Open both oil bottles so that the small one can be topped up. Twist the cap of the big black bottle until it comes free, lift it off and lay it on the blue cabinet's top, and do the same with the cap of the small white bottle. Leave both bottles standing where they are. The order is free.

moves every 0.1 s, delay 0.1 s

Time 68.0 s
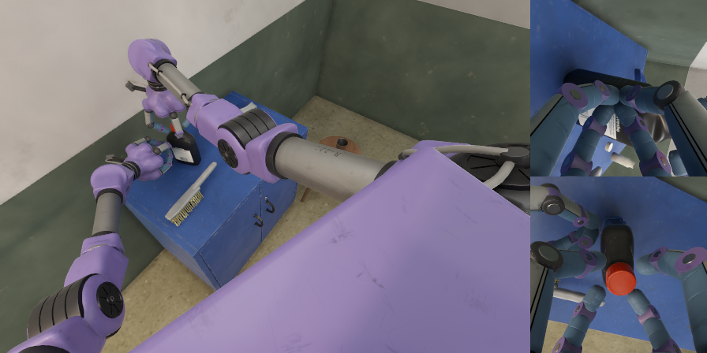C555 R419662415494599509593502536048t500467678i534504678m498534678r467498678 L406683408523545586440437549008t500513678i512501678m505486679r492498677

R501499501497535503500r499502500 Lt500497499
R501500500498518502500t500499500r499501500
hold
R500500500500500500500
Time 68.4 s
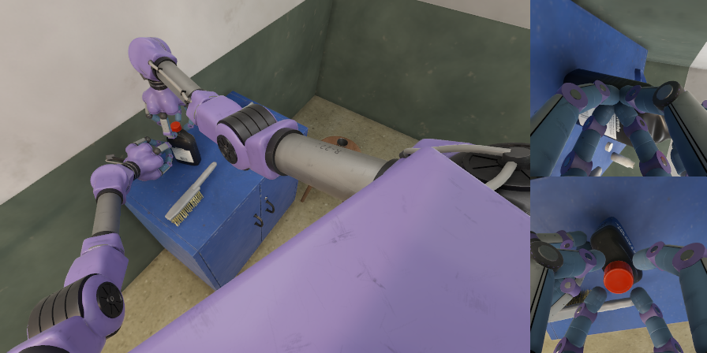C555 R420662415494599508600507496050t500466679i535501678m500535679r466500678 L406683408523545586440437549008t500513678i512501678m505486679r492498677

hold
hold
hold
hold
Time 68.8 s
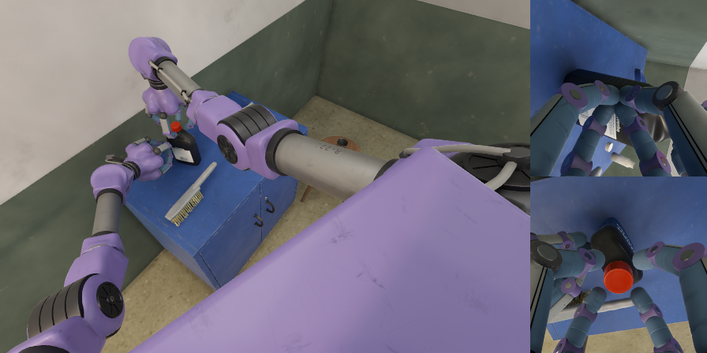C555 R420661416494599508600506496050t500465679i535501678m500535679r465500679 L406683408523545586440437549008t500513678i512501678m505486679r492498677

hold
hold
hold
hold
